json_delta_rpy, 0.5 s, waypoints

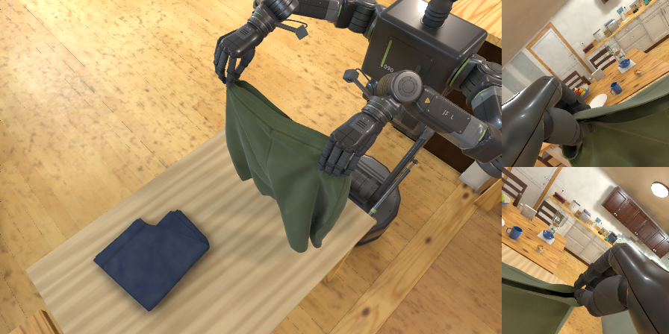R 624 -209 1318, 48 -1 -88, 88 0 48, 0, tips 17 38 124, 22 52 126, 4 47 126, -12 47 122, -27 49 110. L 624 114 1287, 47 0 -88, -88 0 -47, 0, tips 16 -40 125, 22 -54 126, 3 -49 126, -12 -47 121, -28 -49 109. Base. Camera 1039 311 1965, -36 -39 -85, -72 69 -1

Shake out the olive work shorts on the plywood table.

{"right": {"position": {"x": 2.0, "y": 0.1, "z": -6.0}, "rotation": {"roll": 0.1, "pitch": -0.3, "yaw": 0.0}, "thumb": {"thumb_x": 4.5, "thumb_y": 39.4, "thumb_z": -23.7}, "index": {"index_x": -5.0, "index_y": -27.9, "index_z": -14.6}, "middle": {"middle_x": 1.1, "middle_y": -13.1, "middle_z": -8.2}, "ring": {"ring_x": 0.0, "ring_y": 0.4, "ring_z": 0.0}, "little": {"little_x": 0.1, "little_y": 0.4, "little_z": 0.0}}, "left": {"position": {"x": 2.6, "y": -0.6, "z": -5.5}, "rotation": {"roll": -0.3, "pitch": -0.5, "yaw": 0.0}, "thumb": {"thumb_x": 5.1, "thumb_y": -44.3, "thumb_z": -27.1}, "index": {"index_x": -2.9, "index_y": 26.9, "index_z": -14.2}, "middle": {"middle_x": 2.9, "middle_y": 14.2, "middle_z": -8.5}, "ring": {"ring_x": 0.0, "ring_y": -0.8, "ring_z": -0.1}, "little": {"little_x": 0.1, "little_y": 0.0, "little_z": 0.0}}, "base": {"forward": -0.2, "left": 0.0, "turn_left": 0.0}}
